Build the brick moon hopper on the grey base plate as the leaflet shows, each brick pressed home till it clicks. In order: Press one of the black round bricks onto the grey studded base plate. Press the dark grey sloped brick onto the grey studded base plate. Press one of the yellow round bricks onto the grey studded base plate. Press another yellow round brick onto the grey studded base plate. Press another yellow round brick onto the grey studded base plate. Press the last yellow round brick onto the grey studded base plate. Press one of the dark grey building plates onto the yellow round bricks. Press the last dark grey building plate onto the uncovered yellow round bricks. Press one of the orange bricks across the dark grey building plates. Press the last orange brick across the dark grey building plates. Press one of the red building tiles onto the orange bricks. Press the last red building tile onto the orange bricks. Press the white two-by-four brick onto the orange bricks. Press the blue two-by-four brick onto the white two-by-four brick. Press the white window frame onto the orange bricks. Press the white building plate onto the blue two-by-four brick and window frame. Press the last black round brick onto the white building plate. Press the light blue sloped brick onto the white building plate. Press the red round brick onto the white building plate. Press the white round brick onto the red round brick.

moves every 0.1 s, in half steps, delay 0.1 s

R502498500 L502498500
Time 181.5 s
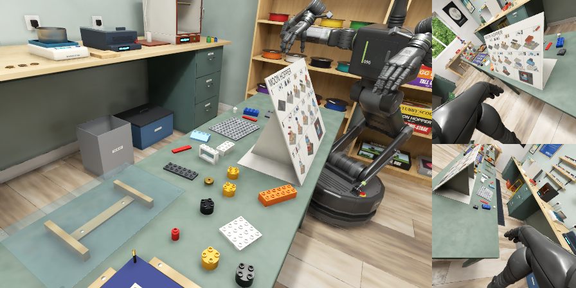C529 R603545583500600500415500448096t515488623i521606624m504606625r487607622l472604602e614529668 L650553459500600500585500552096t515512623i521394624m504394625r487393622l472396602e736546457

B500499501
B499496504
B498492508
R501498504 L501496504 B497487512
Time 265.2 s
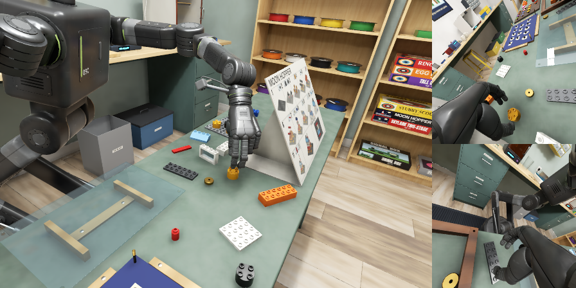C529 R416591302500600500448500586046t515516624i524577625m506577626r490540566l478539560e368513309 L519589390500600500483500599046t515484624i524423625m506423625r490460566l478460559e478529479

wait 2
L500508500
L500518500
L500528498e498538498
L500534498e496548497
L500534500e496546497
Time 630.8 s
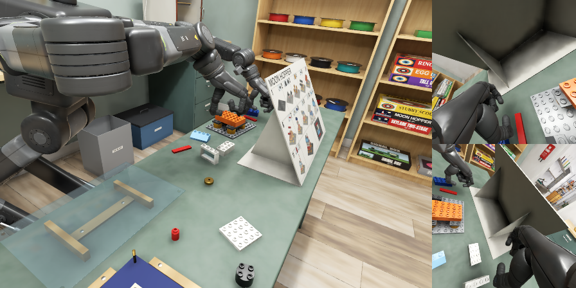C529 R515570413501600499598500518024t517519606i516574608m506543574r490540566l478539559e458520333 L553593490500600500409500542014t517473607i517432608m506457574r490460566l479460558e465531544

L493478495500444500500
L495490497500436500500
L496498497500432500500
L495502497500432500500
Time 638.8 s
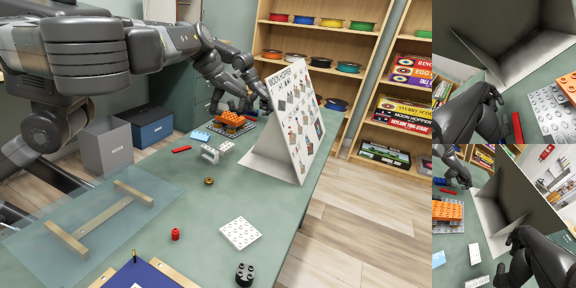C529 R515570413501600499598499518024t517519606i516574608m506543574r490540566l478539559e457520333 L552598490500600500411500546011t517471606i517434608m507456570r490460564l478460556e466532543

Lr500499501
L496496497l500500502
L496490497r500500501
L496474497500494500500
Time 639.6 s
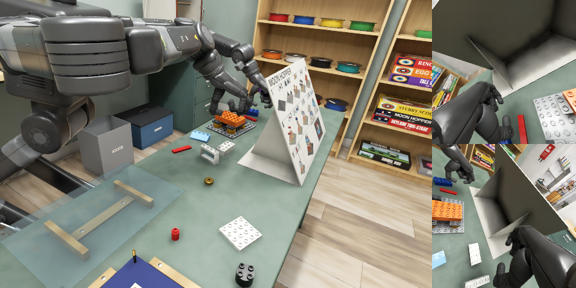C529 R515570413501600499598499518024t517519606i516574608m506543574r490540566l478539559e457520333 L552589490500600500406500533015t518474607i517432608m506456574r490460566l479461560e465528544

L495490495502436500500e518482471
L495498497500432500500
L496502497500432500500
L496502497500434500500
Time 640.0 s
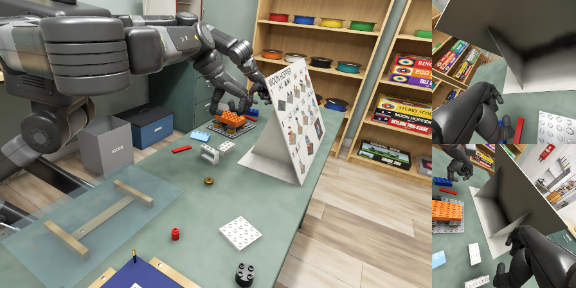C529 R515570413501600499598500518024t517519606i516574608m506543574r490540566l478539559e457520333 L552587490500600500401500489015t518474607i517432608m506456574r490460566l479461560e467523540

L495502497500432500500
L495500497500432500500e527502444
L495500497500436500500
L496500497502446500500
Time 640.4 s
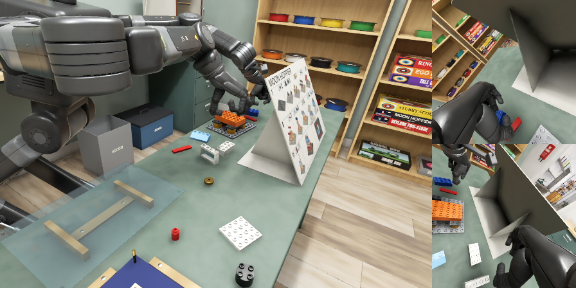C529 R515570413501600499598500518024t517519606i516574608m506543574r490540566l478539559e458520333 L552587490500600500416500445015t518474607i517432608m506456574r490460566l479461560e472523531

L494504499502458500500
L496508499500474500500
L496516499
L496520499
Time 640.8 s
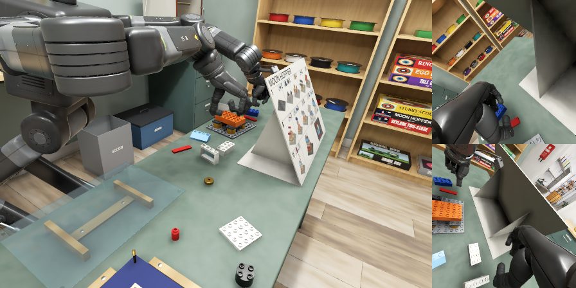C529 R515570413501600499598500518024t517519606i516574608m506543574r490540566l478539559e458520333 L552588490500600500433500426015t518474607i517432608m506456574r490460566l479461560e475524524

L496518497
L498510498
hold
hold
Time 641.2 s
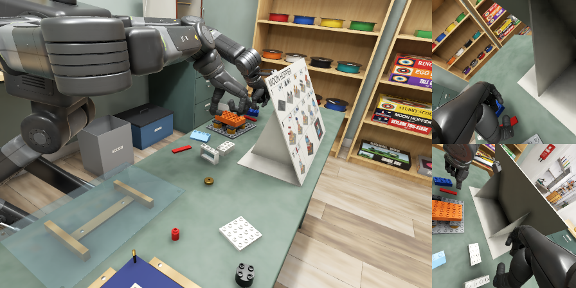C529 R515570413501600499598500518024t517519606i516574608m506543574r490540566l478539559e458520333 L552591490500600500433500426015t518474607i517432608m506456574r490460566l479461560e475526523

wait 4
L496494499t500495499i501505500
L496484499
L494464499500508500500t500496500i500505500
L492452498500520500500t500498500i500505500e492476519
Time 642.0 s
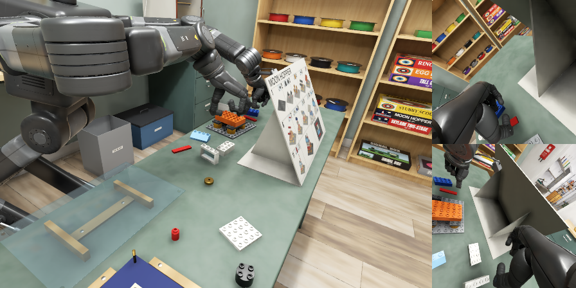C529 R515570413501600499598500518024t517519606i516574608m506543574r490540566l478539559e458520333 L552590490500600500433500426010t518471606i518435608m506456574r490460566l479461560e475525523

L489456502500536500500i500505500
L487470504500550500500t500498500i501505500
L485486505500562500500t500497500i501505500
L485494505500566500500t500497500i501505500
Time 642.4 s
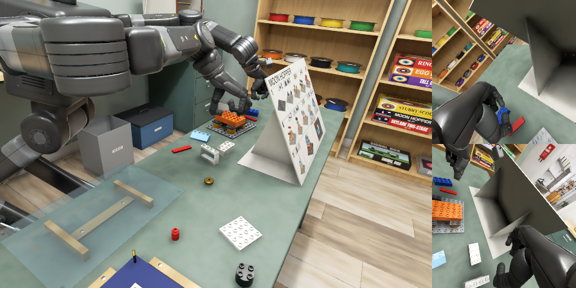C529 R515570413501600499598499518024t517519606i516574608m506543574r490540566l478539559e458520333 L550582491500600500418500443005t518468606i518441608m506456574r490460566l479461560e472520531

L483500505500568500500t500497500i500505500e468506557
L483500505500568500500t500497500i500505500
L483500505500568500500t500497500
L483500505500568500500t500497500
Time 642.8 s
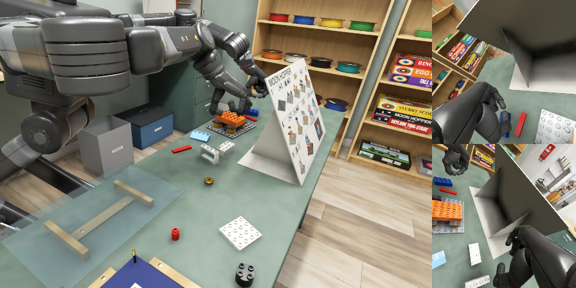C529 R515570413501600499598500518024t517519606i516574608m506543574r490540566l478539559e458520333 L547581492500600500401500486000t518465606i519446608m506456574r490460566l479461560e465520543

L483502505500566500500t500497500i500502499
L485502503498560500500t500496500
L487514502498548500500t500495500e491520513
L491528502500534500500t500500499
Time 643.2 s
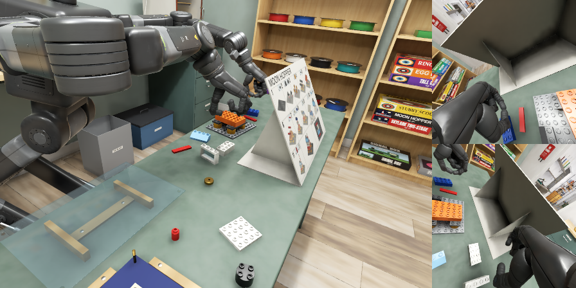C529 R515570413501600499598499518024t517519606i516574608m506543574r490540566l478539559e458520333 L545581493500600500405500531000t518461607i519448608m506456574r490460566l479461560e460523550

L492548500502518500500t500498498i501504498m500500498r500499498l500500498
L494558499m500500497r500500497
L495550497500502500500m500500497r500500497l501500497
L496532497m500500497r500500497l501499498
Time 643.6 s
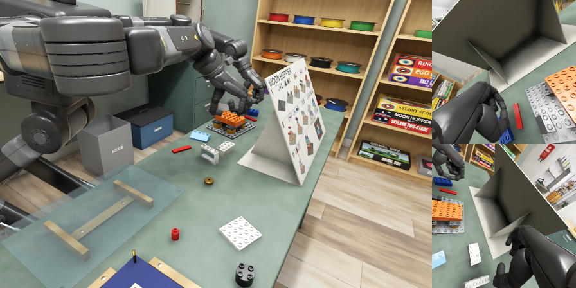C529 R515570413501600499598499518024t517519606i516574608m506543574r490540566l478539559e458520333 L544589494500600500411500545000t517460606i519449608m506456572r490460565l479461558e459527551

Lm500500497l500499498
L496504497r500499498
hold
Ll500500499
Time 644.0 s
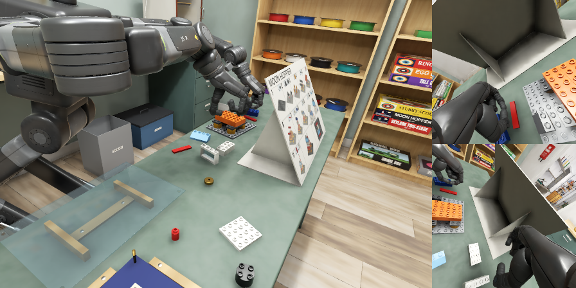C529 R515570413501600499598499518024t517519606i516574608m506543574r490540566l478539559e458520333 L544593494500600500411500546000t517460606i520449608m506456569r490459561l479460556e460529551

Lt500498499i500502499
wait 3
Lt500499499
hold
Li500501499
hold
L495502497
L496514497
L496528497
L496538497
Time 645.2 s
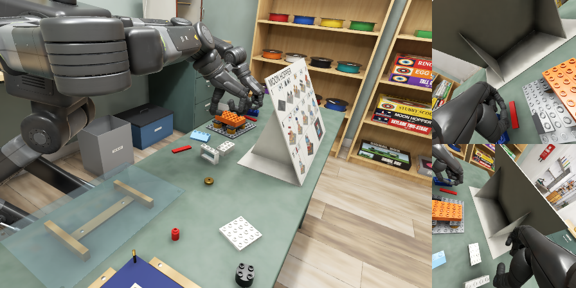C529 R515570413501600499598499518024t517519606i516574608m506543574r490540566l478539559e458520333 L544595494500600500411500546000t517461606i519449608m506456569r490459561l478460555e460529551

L496542497e508520489
L496538497
L495530497
L495522497t501498499i501502499
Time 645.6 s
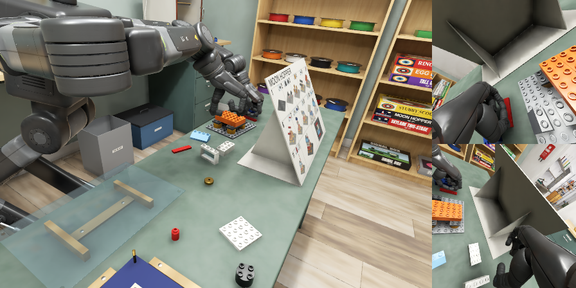C529 R515570413501600499598500518024t517519606i516574608m506543574r490540566l478539559e458520333 L544602494500600500411500546000t517461606i519449608m506456569r490459561l478460555e461532550

L496518497
L502512498
L509510496i500501500
L525510497t500496499i500502500m500500499r500499499
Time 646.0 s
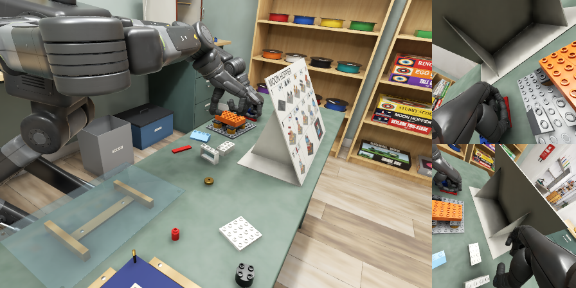C529 R515570413501600499598499518024t517519606i516574608m506543574r490540566l478539559e458520333 L545604494500600499411501546000t518461605i520450606m506456569r490459561l478460555e461534549

L537510497m500500498r500499498l500499498
L533510496m500500497r500499498
L521508496i500503499r500499498
L509498498m500499498
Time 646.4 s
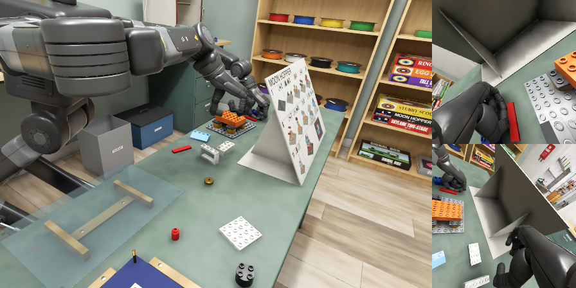C529 R515571413500600499598500517024t517519606i516574608m506543574r490540566l478539559e458520333 L552606493499600500411500546000t517461606i520450607m506456566r490458559l478459553e465536544

Lt501496498r499500499l501500499
L495488497
L496476497r500500499l500500499
L496462497t501500499i500498499m500500502r500501501l500500501
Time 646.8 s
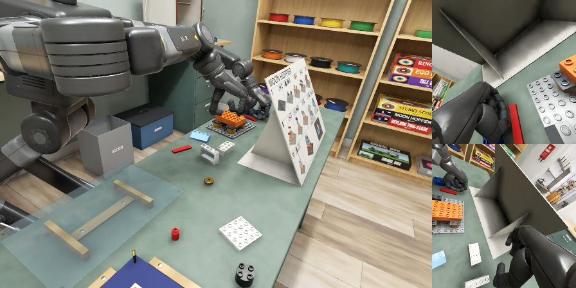C529 R515570413501600499598499518024t517519606i516574608m506543574r490540566l478539559e458520333 L553604494500600500411500546000t517461606i520450607m506455565r490458558l479459552e465536543

L496458497t500507501i498489501r500500503l501502503e503484496
L496470497t500511501i498484501m500500505r500501504l500501504
Lt499511501i498486501l500501503
Lr500500502l500500502
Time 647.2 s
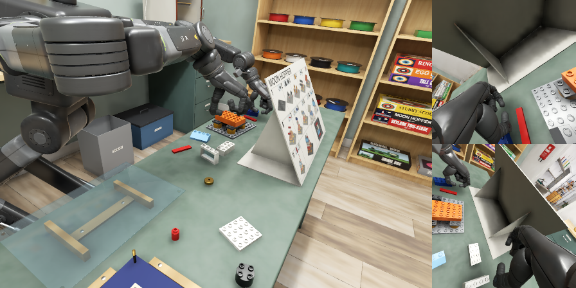C529 R515570413501600499598499518024t517519606i516574608m506543574r490540566l478539559e457520333 L553598494500600500411500546007t517469607i518437608m506456568r490459561l478461555e465532544

Lm500501505r500500502l501500502
L495500497t500502500r500500502
L495496497r500500502l500500502
L495488497r500500502l500500502
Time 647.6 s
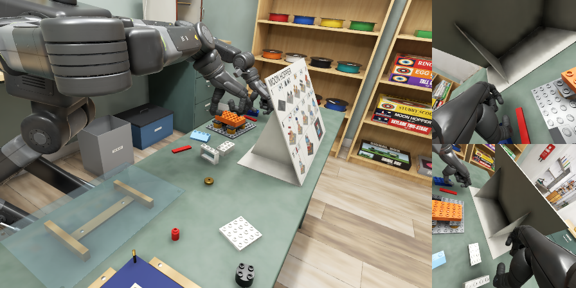C529 R515570413501600499598500518024t517519606i516574608m506543574r490540566l478539559e458520333 L553598494500600500411500546014t517473607i517433608m506457574r490459564l479461558e465532544

L496474497500494500500
L496456497500486500500r500501501
L496450497500472498500r500501501
L495462497502456500500
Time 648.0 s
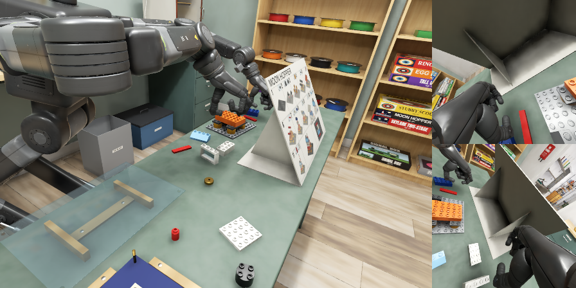C529 R515570413501600499598500518024t517519606i516574608m506543574r490540566l478539559e458520333 L553591494500600499408500540014t517474607i517432608m506457574r490459565l478461559e465529544

L495478497502442500500
L495490497500436500500
L495498497500432500500e518488469
L495500497500432500500
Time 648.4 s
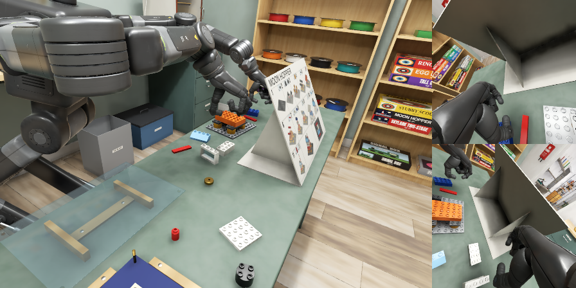C529 R515570413501600499598500518024t517519606i516574608m506543574r490540566l478539559e457520333 L553587494500600500400500501014t517474607i517432608m506457574r490460566l478461559e466524543

L495500497500432500500
L495500497500432500500
L494502499500434500500
L496500497502436500500e528504440
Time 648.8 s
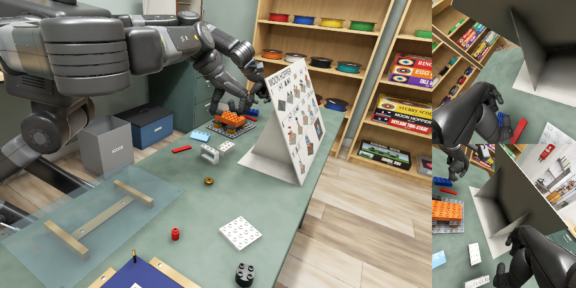C529 R515570413501600499598500518024t517519606i516574608m506543574r490540566l478539559e458520333 L552587494500600500411500455014t517474607i517432608m506457574r490460566l478461559e470522535

L496502497502446500500
L496500497502460500500
L494508499500474500500
L496516499
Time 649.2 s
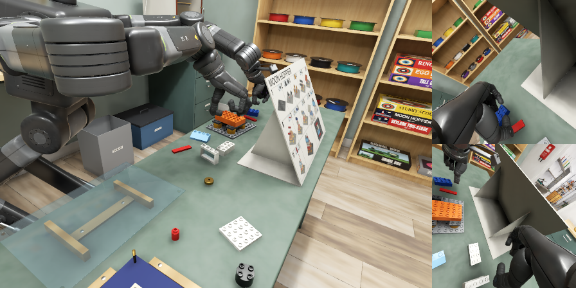C529 R515570413501600499598500518024t517519606i516574608m506543574r490540566l478539559e458520333 L552587493500600500431500428014t517474607i517432608m506457574r490460566l478461559e474522526

L496522497500496500500
L498518500
L498510500
hold
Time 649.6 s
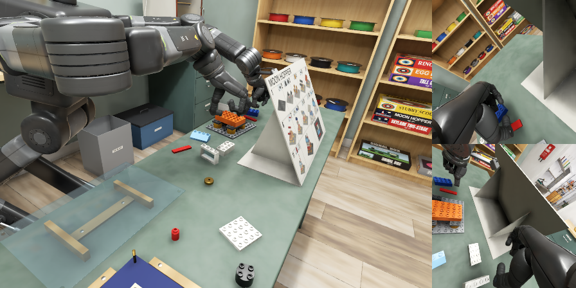C529 R515570413501600499598500518024t517519606i516574608m506543574r490540566l478539559e458520333 L552591494500600500433500425014t517474607i517432608m506457574r490460566l478461559e475524524

hold
L496500497
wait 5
L496494497t501495500i501505500
L496484499500502500500
L494464499500510500500t500496500i500505500
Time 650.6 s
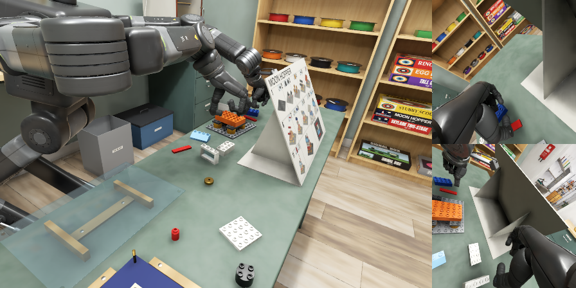C529 R515570413501600499598500518024t517519606i516574608m506543574r490540566l478539559e458520333 L552591493500600500433500425013t517473607i517433608m506457574r490460566l478461559e475524524

L492452498500520500500t500498500i501505500
L488454498500536500500i501505500e483476535
L486468499500552500500t500498500i501506500e476482548
L484484499500562500500t500497500i500506500
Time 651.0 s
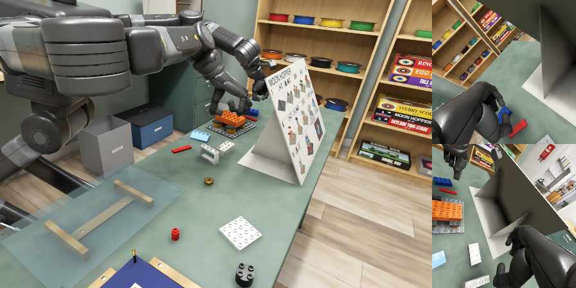C529 R515570413501600499598500518024t517519606i516574608m506543574r490540566l478539559e458520333 L551583493500600500424500435005t518469607i519440608m506457574r490460566l478461559e473520529

L482496498500566500500t500496500i500506500
L482500498500566500500t500496499i501505499
L482500498500568500500t500497499
L482500498500568500500t500497500e473512542
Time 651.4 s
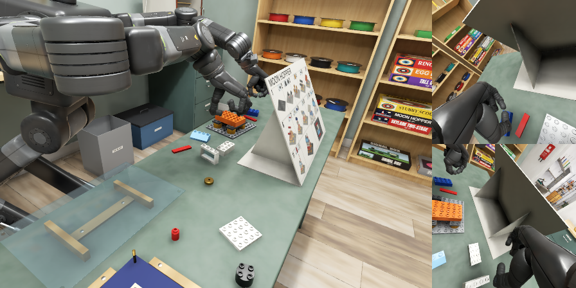C529 R515570413501600499598500518024t517519606i516574608m506543574r490540566l478539559e458520333 L548581494500600500403500474000t518465607i519447608m506457574r490460566l478461559e466519541

L482502498500568500500t500497500i500501500e477512534
L484500499498564500500t500496500e480516529
L484502499498560500500t500496500e486522522
L486514499500548500500t500495500
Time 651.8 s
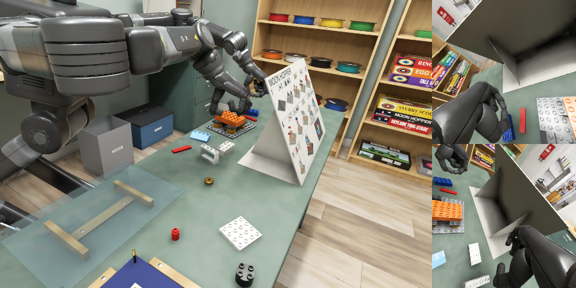C529 R515570413501600499598500518024t517519606i516574608m506543574r490540566l478539559e458520333 L546581494500600500402500521000t518461607i520448608m506457574r490460566l478461559e461520549

L490528498500534500500t500498498i500503498m500500499r500500499l501500499
L493548496500518500500m500500497r500500497l501500498
L495558497t500499498l501500497
L495550497m500500497r500500497
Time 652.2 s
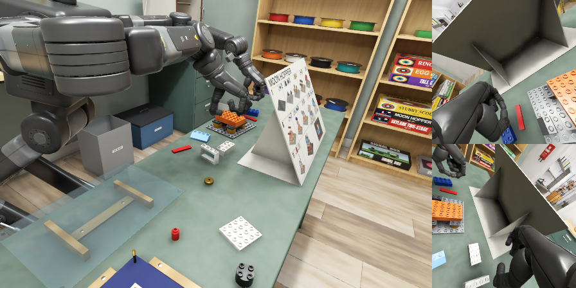C529 R515570413501600499598499518024t517519606i516574608m506543574r490540566l478539559e458520333 L544586494500600500411500545000t517460606i519449608m506456573r490460565l479461559e459524551

L496532497m500500497r500499498l500499498
L496514497r500499498
hold
Lm500500499l500500499
